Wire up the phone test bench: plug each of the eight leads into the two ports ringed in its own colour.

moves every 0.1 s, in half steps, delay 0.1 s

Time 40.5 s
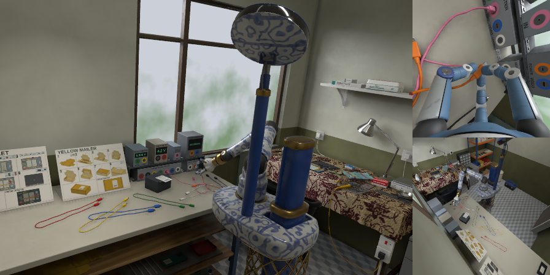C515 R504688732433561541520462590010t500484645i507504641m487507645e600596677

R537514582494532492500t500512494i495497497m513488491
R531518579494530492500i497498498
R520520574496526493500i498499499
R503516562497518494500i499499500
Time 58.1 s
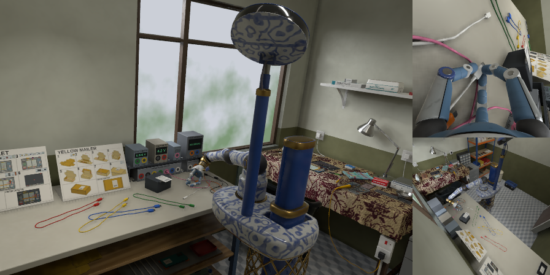C515 R492701705456550425413457522010t500484646i508504643m489510645e551644682

R500494500
R500490500t500506498
R500486500
R500480500
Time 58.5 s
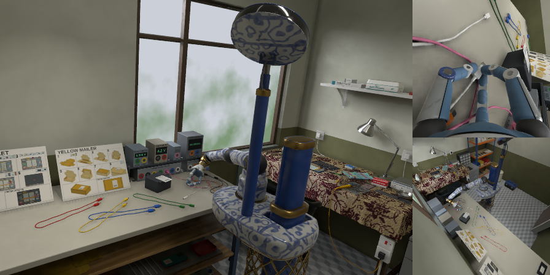C515 R492700705456550425413457522009t500484646i507504643m490510645e552643682

R500476500
R500476500
R500478500
R500486500
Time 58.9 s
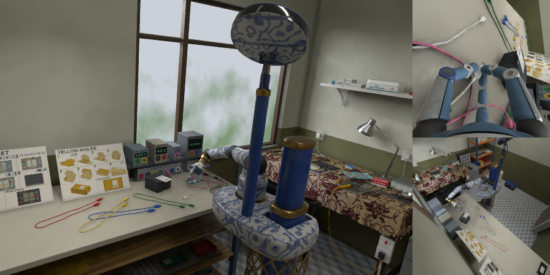C515 R492696705456550425413457522009t500484647i507504643m490510645e555639684

R500494500
R500498500
hold
hold
hold
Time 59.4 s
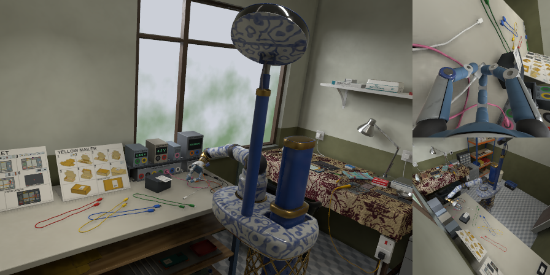C515 R492694705456550425413457522009t500484647i507504643m490510645e556637684

R497494508500506500500
R496486518500512497500
R494478531500520497500
R493474541500528497500
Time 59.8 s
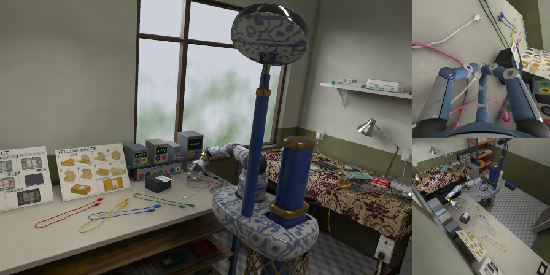C515 R492692707453550427413457526009t500484647i507504643m490510645e557636685

R490470547500532497500
R487464552500534497500
R487464552499536496500t500507497i498499500m506492497e535478504
R487466552499538496500t500506497i499499500m505493497
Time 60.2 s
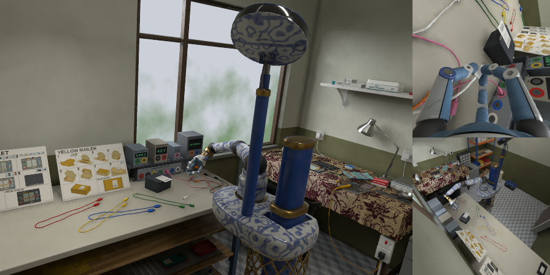C515 R489685719438552441422460547009t500484647i507504643m490510645e562631686

R493470550500536497500t500508497i497498499m507492496
R494474545500536497500t500509496i496498498m508491495
R497480540499536496500t500511495i494497496m510490493
R501486535499536496500t500512494i494497496m512488492
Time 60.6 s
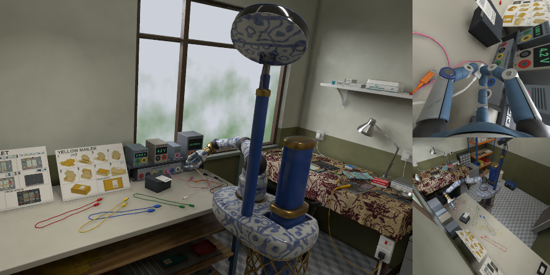C515 R486679730426553459436462567007t500485647i505503643m490510646e570626687

R503490531499536496500t500513493i493497495m514487490
R506494528499536496500t500514493
R509496525499536496500i495497497m514486490
R509498523497536497500
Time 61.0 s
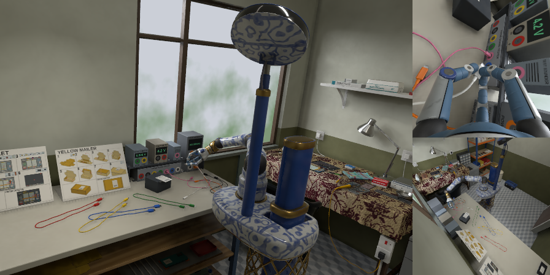C515 R487677737419555479455465582006t500485646i503502641m491510646e580619686

R510500524497536497500t500512494i497499499m513487491
R510500524497536497500t500511495i499500500m511488492
R510500521497536497500t500509495i501501501m509488493
R510502518497534497500
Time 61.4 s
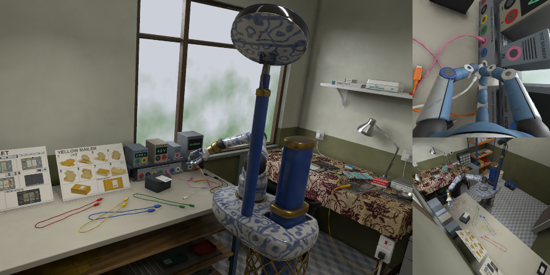C515 R489677743417556500478468592006t500485646i504502641m491510646e587612684

R514506517497534497500
R517510514497536497500i499500500
R518514510497536497500
R521520504497536497500
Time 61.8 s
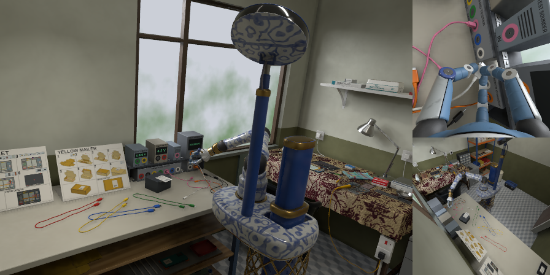C515 R492679747421558520503470595007t500485646i505503642m491510646e591607683

R524524501496536499500
R527526499496536499500
R530530496496536499500
R528532494497534500500
